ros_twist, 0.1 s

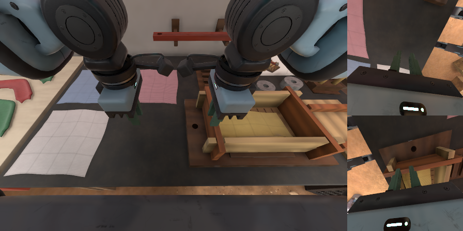R 404 -105 148, 1 0 -100, 100 0 1, 22. L 407 97 146, 0 0 -100, -100 0 0, 22. Base. Head 0 55. Camera 228 0 407, 57 0 -82, 0 -100 0

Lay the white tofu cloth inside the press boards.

right_twist: {linear: {x: 0.000, y: 0.000, z: 0.000}, angular: {x: 0.00, y: 0.00, z: 0.00}}
right_gripper: {position: 0.022}
left_twist: {linear: {x: 0.000, y: 0.000, z: 0.000}, angular: {x: 0.00, y: 0.00, z: 0.00}}
left_gripper: {position: 0.022}
cmd_vel: {linear: {x: 0.000, y: 0.178}, angular: {z: 0.00}}
head: {pan: 0.00, tilt: 0.00}
